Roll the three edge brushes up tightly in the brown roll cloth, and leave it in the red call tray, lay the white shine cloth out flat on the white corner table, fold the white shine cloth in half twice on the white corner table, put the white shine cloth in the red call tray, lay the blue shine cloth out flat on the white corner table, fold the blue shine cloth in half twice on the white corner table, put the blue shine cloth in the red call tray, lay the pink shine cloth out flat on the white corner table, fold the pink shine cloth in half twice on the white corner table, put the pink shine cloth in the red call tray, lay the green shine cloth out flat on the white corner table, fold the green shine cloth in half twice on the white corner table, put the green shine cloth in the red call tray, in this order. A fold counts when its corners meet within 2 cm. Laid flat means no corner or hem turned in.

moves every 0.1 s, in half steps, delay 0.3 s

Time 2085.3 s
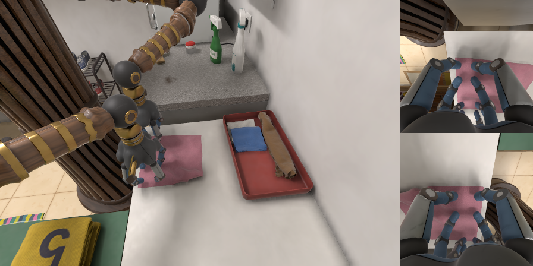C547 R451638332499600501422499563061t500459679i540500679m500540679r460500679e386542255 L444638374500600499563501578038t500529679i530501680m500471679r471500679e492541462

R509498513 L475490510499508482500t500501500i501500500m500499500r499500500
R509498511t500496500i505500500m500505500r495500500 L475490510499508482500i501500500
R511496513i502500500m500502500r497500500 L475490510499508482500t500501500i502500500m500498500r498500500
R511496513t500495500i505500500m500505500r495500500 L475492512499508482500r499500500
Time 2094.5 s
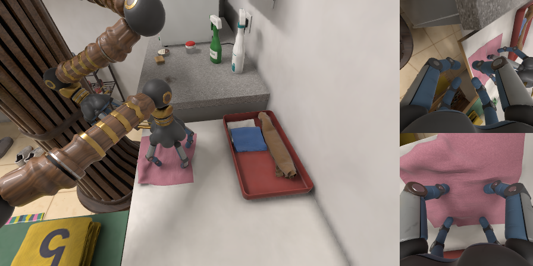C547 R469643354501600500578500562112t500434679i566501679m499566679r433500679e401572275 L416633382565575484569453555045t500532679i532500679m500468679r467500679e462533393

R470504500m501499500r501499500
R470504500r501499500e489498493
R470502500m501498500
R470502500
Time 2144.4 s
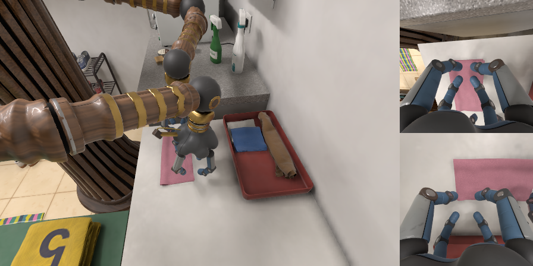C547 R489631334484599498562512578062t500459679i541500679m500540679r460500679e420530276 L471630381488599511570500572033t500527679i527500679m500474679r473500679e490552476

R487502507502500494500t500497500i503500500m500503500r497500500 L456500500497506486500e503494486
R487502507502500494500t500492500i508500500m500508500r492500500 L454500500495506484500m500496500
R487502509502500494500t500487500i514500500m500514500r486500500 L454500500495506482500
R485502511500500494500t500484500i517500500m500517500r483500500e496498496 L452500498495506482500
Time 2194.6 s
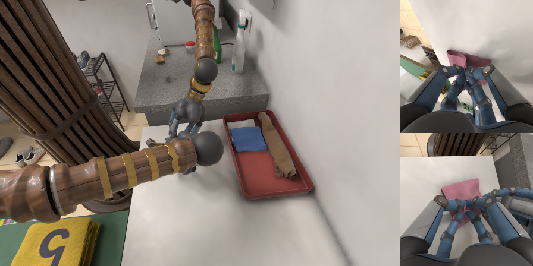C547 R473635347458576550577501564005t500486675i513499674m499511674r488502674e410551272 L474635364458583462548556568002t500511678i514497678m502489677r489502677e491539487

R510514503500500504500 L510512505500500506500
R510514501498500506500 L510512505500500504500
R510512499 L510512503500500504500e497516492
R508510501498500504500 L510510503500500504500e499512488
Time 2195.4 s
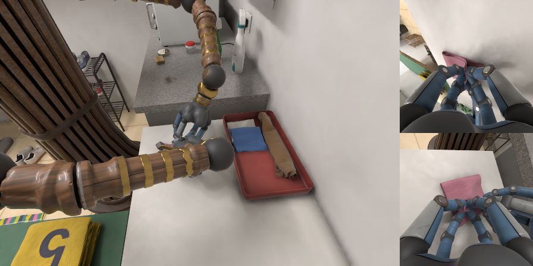C547 R477640347453573550577506564005t500486675i513499674m499511674r488502674e417555279 L478640364453580463544558568002t500511678i514497678m501489677r489502677e490545486

hold
hold
hold
hold
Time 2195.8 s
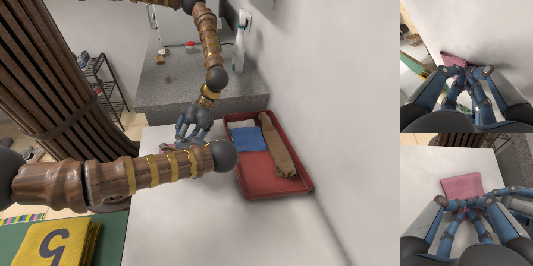C547 R479641347453573550577506564005t500486675i513499674m499511674r488502674e418555280 L479641364452579463544558568002t500511678i514497678m501489677r489502677e490546485

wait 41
R498494498500498500500 L498492504498498500500
R498488496i481501488 L496488506t500486491i476503485m499520487r522498486
R498488494t500508495i487501492m501489493r513498492e508488503 L496488506498500498500t500497496i491503493m499506495r507498494
R496490494t500499500i499500500m501501501r500498500e508490503 L496490504t500508500i505503499m499492501r493498500
R496492494t500493503i508500504m501509505r491498504 L496492504t500510501i509503501m498489502r490498501
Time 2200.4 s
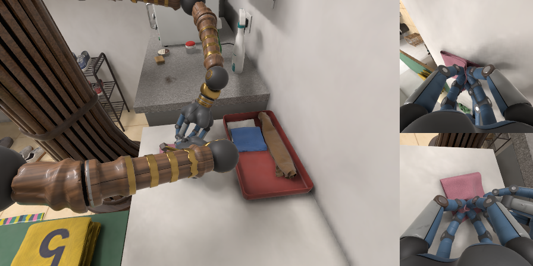C547 R479640347452573550576506564005t500486675i513500674m499511674r488502674e418555280 L479640365452579462543559568002t500511678i514497678m501489677r489502677e490546487

Rt500493503i509500504m501511505r490499504 L496494504t500510502i510504502m498489502r489498502
R498496498t500493503i509500504m501511505r491500504 L498496504i506501502m499494502r493499502
R500498500t500497501i504500502m501505502r496500502 L500498502t500501501r498500501
R502498500500500498500i501500500m500501500 L502500502500500498500m500501500
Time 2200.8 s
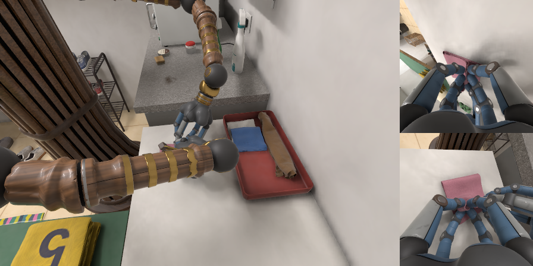C547 R478639346452573549576506564018t500480678i518500677m499518677r482500677e418553279 L479639365453579461544559568022t500521678i520500678m500480678r480500678e490545488

R504498502500500496500t500501500 L504500502500500496500t500497499i497500498m500504498r504500498
R508498501499500492500 L506498502499500492500t500495497i492500496m500508496r508500496
R510498501499500488500 L508498501501500488500t500496498i494500498m500506498r506500498
R512498501501500486500 L510498503501500486500t500499499i497500499m500502499r502500499
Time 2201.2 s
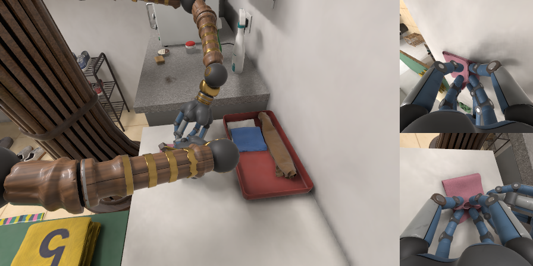C547 R479638346453573549576505564025t500478679i522500679m500522679r478500679e418553279 L480639366454580461544559568024t500522679i522500678m500478679r479500679e490545488

R514498501501500484500 L512498503501500486500i500500501e506474494
R514498501501500486500 L512498503501500486500t500501501i502500501m500498501r498500501
R512498499501500488500 L512498501501500486500t500501501
R512500501501500488500 L512498501501500488500t500503502i505500502m500495502r495500502
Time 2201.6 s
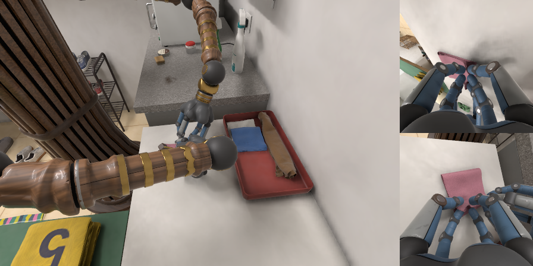C547 R482639346461578549576498565024t500478679i522500679m500522679r478500679e416552277 L482639366462584462550554568016t500519677i517500676m500483676r484500676e491540488

R514500501499500488500 L512498503499500490500
R516498501499500490500 L512500503499500490500
R518498501501500490500 L514500505501500490500
R516500501501500490500 L514498503501498490500
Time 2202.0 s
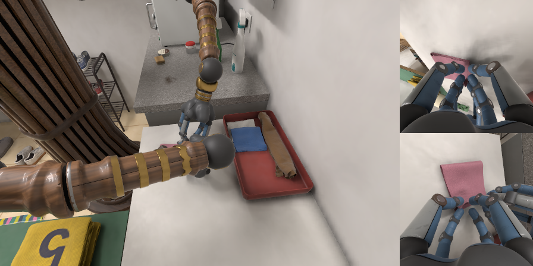C547 R486639345468581550576491565024t500478679i522500679m500522679r478500679e414552276 L486639366469587462554549568022t500521679i521500678m500480678r480500678e492535488

R512500499499500492500 L514498503499498492500
R510498499500500494500e504496504 L510498503500500494500
R508498501500502494500 L506498502502500494500
hold
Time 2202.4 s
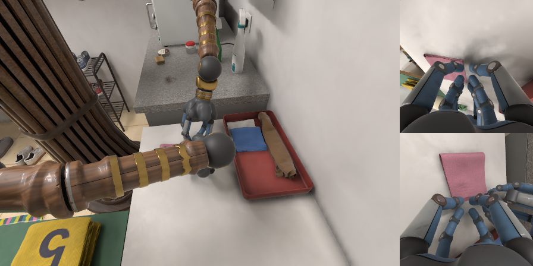C547 R490639345473582550575485565024t500478679i522500679m500522679r478500679e414553276 L490639367476589462557545569024t500522679i522500679m500478678r478500678e492533488

hold
R498498500 L498500502
hold
hold
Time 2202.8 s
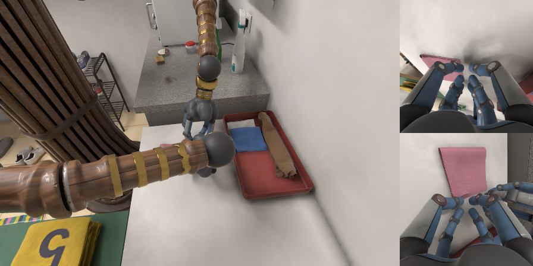C547 R491639345475583550575484564024t500478679i522500679m500522679r478500679e414552275 L491639367478590463558543569024t500522679i522500679m500478678r478500679e492531487

hold
hold
R496498500
hold
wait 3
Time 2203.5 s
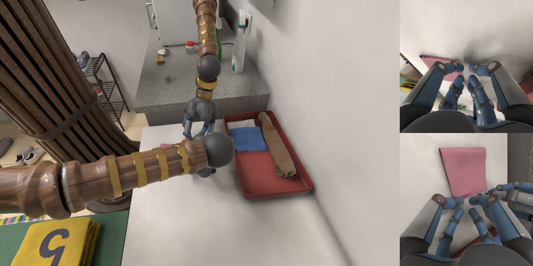C547 R491639345475583550575484564024t500478679i522500679m500522679r478500679e414552275 L491639367478590463558543569024t500522679i522500679m500478678r478500679e492531487

Le495532510
Le491552517
Le489556517
Le489554513
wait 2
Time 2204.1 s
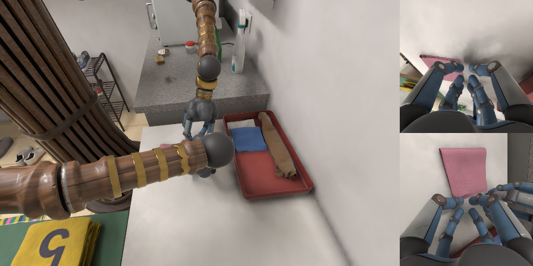C547 R491639345475583550575484564024t500478679i522500679m500522679r478500679e414552275 L491639367478590463559543569024t500522679i522500679m500478678r478500679e491539490

hold
L498498500
hold
hold
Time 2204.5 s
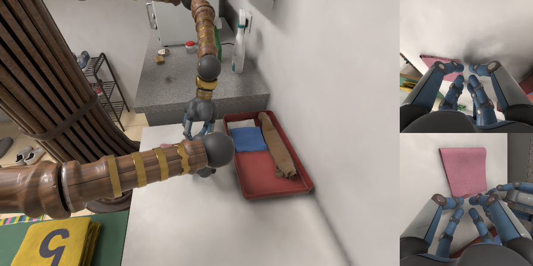C547 R491639345475583550575484564024t500478679i522500679m500522679r478500679e414552275 L491639367478590463558543569024t500522679i522500679m500478678r478500679e490543491

R500492500t500499500i501500500m500501500 L498492502t500502500i502500500m500498500r498500500
R502484500 L500484504
R502478498 L500478506
R502478498 L500478506
R504480496 L500480504
R502482494t500497500i502500500m500502500r497500500 L500484504t500503500i503500500m500497500r497500500
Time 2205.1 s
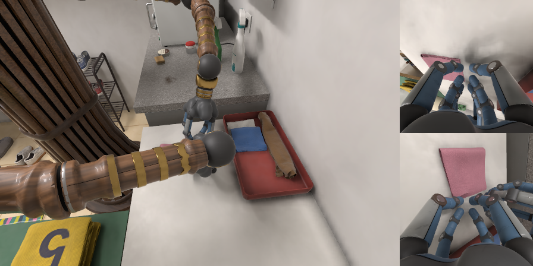C547 R492637345475583550575484564025t500477679i523500679m500523679r478500679e414551275 L491637367478590463558543569027t500523679i523500679m500477678r477500678e490541492

R499486488t500495500i505500500m500505500r495500500 L498488502500504500500t500509500i509500500m500492500r491500500
R495490484500498496500r495500500e496492494 L494492500500506498500t500514500i514500500m500486500r486500500
R488492475498498494500e485488485 L492494499500510496500t500511500
R483492467497500492500e474492478 L490494497500516496500
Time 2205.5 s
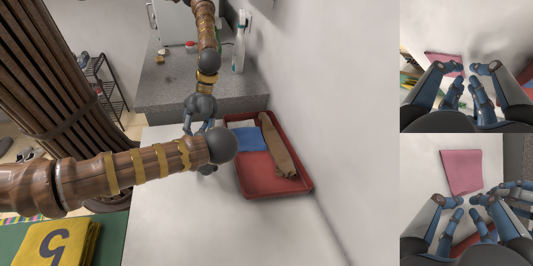C547 R493633343475583550575484564028t500476679i524500679m500524679r477500679e414549274 L492634368478590463559543569031t500525679i525500679m500475678r475500678e490540493

R479494462497500490500e466494473 L488494497502520494500
R477494458495500488500 L486494497501522492500
R474494456495500486500 L484496497501526492500
R470494456495498484500 L482496497503528492500
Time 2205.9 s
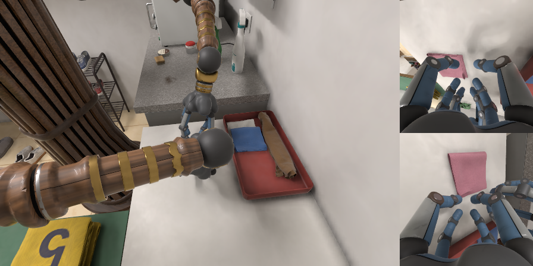C547 R490632337479585548574481565035t500472679i528500679m500528679r473500679e407547268 L490632368477591465566541563056t500538679i537500679m500463678r463500678e491539491

R469494460495498484500e449490468 L482496497503530492500
R469496462495500486500 L482496497503530490500
R470496470495500486500 L482496497501530490500
R470496476495498486500t500497500i502500500m500502500r497500500 L484496497501530492500e505488467
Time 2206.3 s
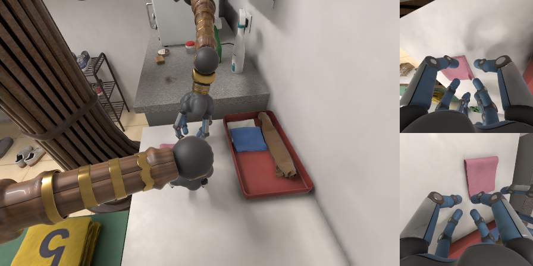C547 R485631327489589545571475566036t500472679i528500679m500528679r472500679e395544260 L487632367476593471580535548056t500538679i538500679m500462678r462500679e492537486

R469498482495498488500t500496500i504500500m500504500r496500500 L484498497503528492500e505486465
R467498487495500488500 L486498497503526492500t500503500i503500500m500497500r497500500
R465498489495500488500 L486498497501524492500t500509500i509500500m500491500r491500500
R463500491495500488500e457496485 L486498495501524492500t500511500i511500500m500489500r488500500
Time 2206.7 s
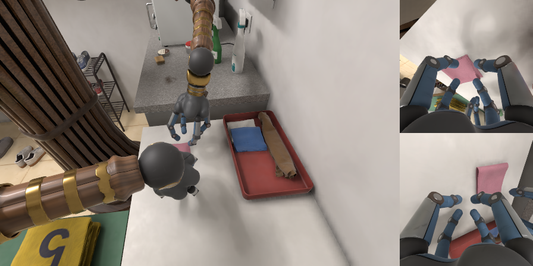C547 R479631320498591542567470568038t500471679i529500679m500528679r471500679e383543254 L483631366477595478591529529056t500538679i538500679m500462678r462500679e493534481

R463500491495500488500e455494486 L488498495501524492500i509500500
R461500491497500490500e455498488 L488498495501524492500t500504500
R459500491497498490500 L485500493501524492500
R461500491495498488500 L487500491501524492500
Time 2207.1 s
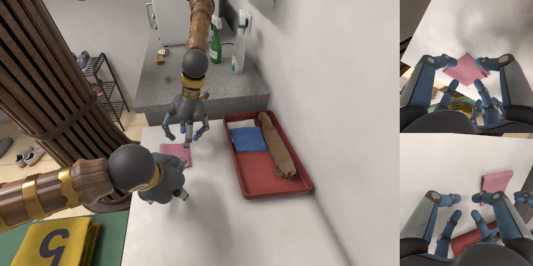C547 R472631317507592538564467569043t500469679i532500679m500531679r469500679e372542250 L480631365479597484597522511074t500547679i546500679m500453678r453500679e493532476

R459502493495500488500 L487500491501524492500
R459502495497500488500 L487498493501524492500
R459502495497500488500 L485498493501524492500e499492468
R459502495495500488500 L487500491502524494500e499490468
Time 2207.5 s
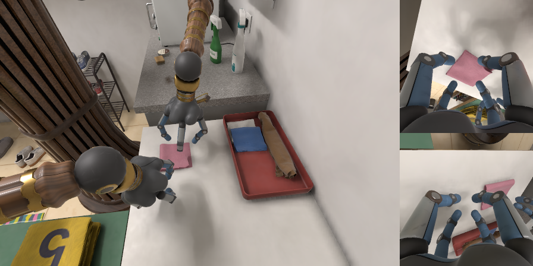C547 R463632315514592535561464571043t500469679i532500679m500531679r469500679e359542247 L478632363483598489598516493079t500550679i549500679m500451679r450500679e494531470

R460502497495498488500 L489500491502522494500
R460502499495498488500 L489500491501520492500
R460502499495500488500 L491500491501520492500
R458504501495500488500e446504502 L489500493502520494500
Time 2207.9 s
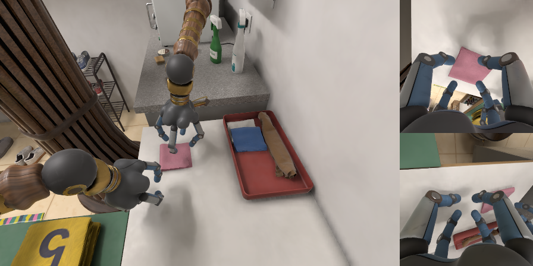C547 R455633313523592532557460572043t500469679i532500679m500531679r469500679e346543246 L475632361486599493596512475079t500550679i550500679m500451679r450500679e494529464

R456506506495500488500 L491500493502520494500
R455506510495498488500 L491500493502520494500
R455506514495498488500 L491502493501522492500e496494472
R455508514495500488500 L491504493501522492500e498492472
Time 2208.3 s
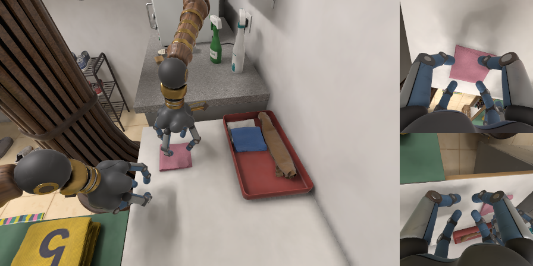C547 R446634312531590529553458574043t500469679i532500679m500531679r469500679e332544247 L474632359491599496591507460079t500550679i550500679m500451679r450500679e493528459

R455510516497500486500 L493506493502520494500e496496472
R457510517497500486500 L491506493502518494500e496502474
R461506519495500488500 L495500492500516494500e496498476
R466512521495500490500 L494506496500514496500e496504480
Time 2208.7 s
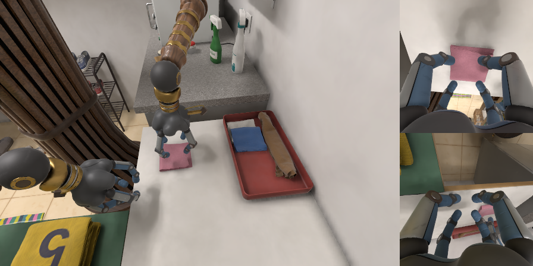C547 R437636314540588526548456575043t500469679i532500679m500531679r469500679e317548250 L472634357496600499584503445079t500550679i550500679m500451679r450500679e493526453

R472508520495498488500 L498500498500510496500
R476510522495498488500 L498502500500508498500
R480512522495500488500e469518519
R482512526497500488500e483504509
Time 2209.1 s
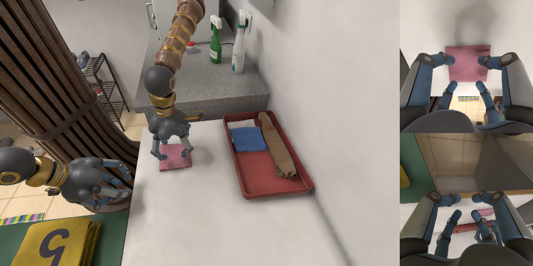C547 R429638318548585524544454577043t500469679i532500679m500531679r469500679e304554256 L471634355499600499577500436079t500550679i550500679m500451679r450500679e492525450

R484512527495500488500e485504507 L498498502
R484512531495500488500e485512511
R484514531495500488500e485516513
R486514531497500488500e485518513
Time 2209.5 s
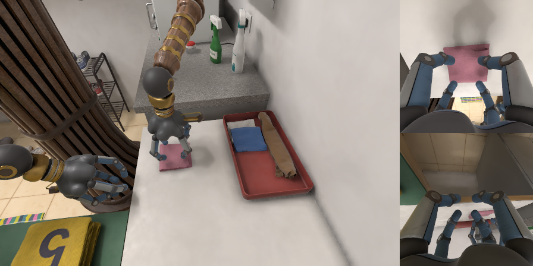C547 R425640323555581521539452579043t500469679i532500679m500531679r469500679e298557260 L471635355500600500575500434079t500550679i550500679m500451679r450500679e492526450

R488512529497498490500e485520515
R490510527497498492500e485522517
R492508521498500494500e491516513
R493506517498500494500e498508504
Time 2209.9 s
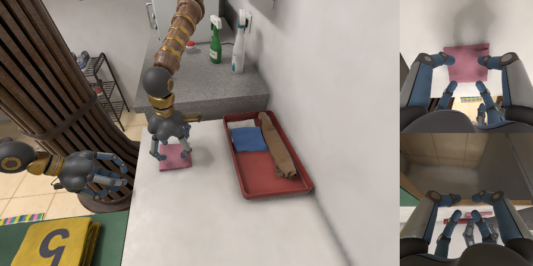C547 R423643329562576519534451580043t500469679i532500679m500531679r469500679e293562264 L471635355500600500575500434079t500550679i550500679m500451679r450500679e492526450

hold
hold
hold
hold
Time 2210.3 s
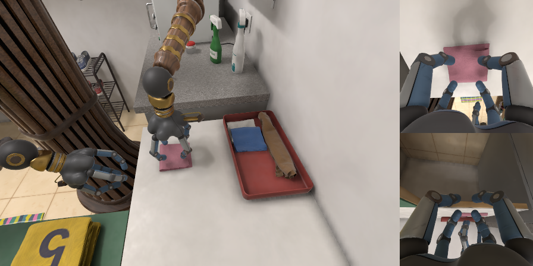C547 R421645333566573518531451582043t500469679i532500679m500531679r469500679e291564266 L471635355500600500575500434079t500550679i550500679m500451679r450500679e492526450

Le500508502
Le498532506
Le499550514
Le497554512
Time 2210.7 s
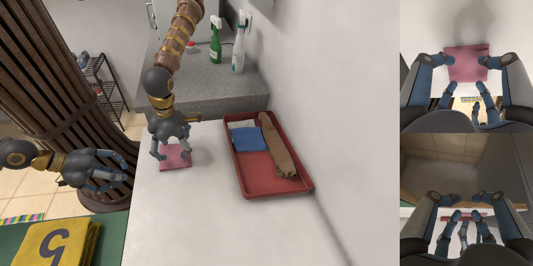C547 R421645333566573518531451581043t500469679i532500679m500531679r469500679e291564266 L471635354500600499575500434079t500550679i550500679m500451679r450500679e492526450

L498500502e497552514
Le497538508
hold
hold
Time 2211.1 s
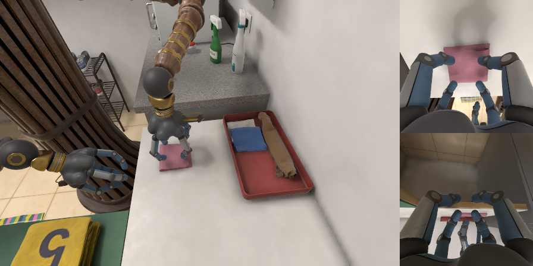C547 R422645333566573518531451582043t500469679i532500679m500531679r469500679e291564266 L471634354499600499575500434079t500550679i550500679m500451679r450500679e492537454

hold
L496504502500498498500
L494508500500496498500
L492510499500496500500
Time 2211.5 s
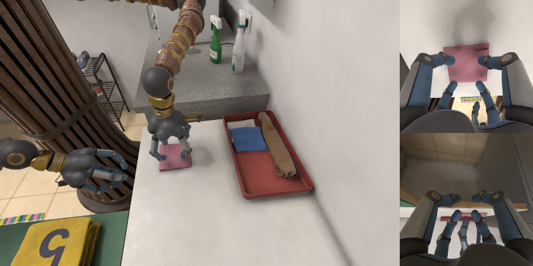C547 R421645333566573518531451581043t500469679i532500679m500531679r469500679e291564266 L471635354500600499575500434079t500550679i550500679m500451679r450500679e491539454

L492510497502496500500
L492512499502496500500
L494512498500496498500
L496512500
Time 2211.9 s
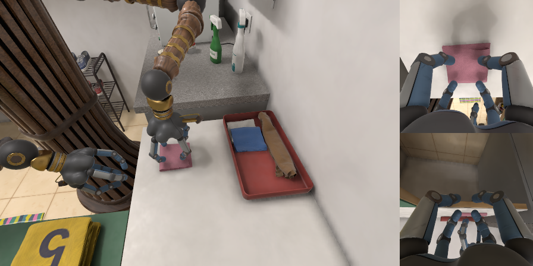C547 R421645333566573518531451582043t500469679i532500679m500531679r469500679e291564266 L470637354500600500577500436079t500550679i550500679m500451679r450500679e491541452

L496512502
L498512504
L500512502
L500510502
